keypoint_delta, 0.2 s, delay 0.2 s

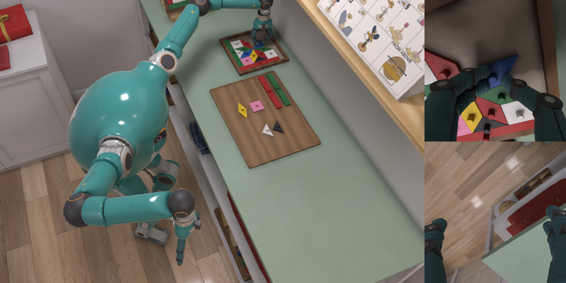R -92 1196 473, 0 100 0, 26 0 96, 126, tips 0 -75 146, 12 74 147, -12 74 147. L 219 1408 1564, 0 100 0, 100 0 0, 13, tips 0 16 146, 12 -15 147, -12 -14 147. Base. Camera 1443, -1 82 57, 100 1 0

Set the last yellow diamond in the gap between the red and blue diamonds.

L499475495505501500496501498t500500500i500500500m500499500 B500500500
